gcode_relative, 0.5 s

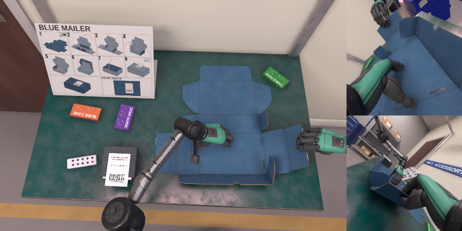R 523 -223 883, 19 57 -80, 7 80 59, 0, tips 15 37 124, 20 50 124, 5 52 125, -12 53 121, -27 55 110. L 553 67 795, 4 -3 -100, -10 99 -3, 96, tips 15 11 122, 21 -106 124, 4 -106 126, -13 -107 122, -28 -104 102. Base. Camera 210 211 1848, 40 1 -91, 2 -100 0

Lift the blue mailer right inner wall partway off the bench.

T1 G91 G1 X0.2 Y51.7 Z26.5 A-25.0 B2.0 C2.2 S0.2
T1 M100 (ring) 0.4 1.1 0.8
T1 M100 (little) -1.1 -0.9 -0.2
T2 M100 (middle) -0.9 -0.4 -1.1
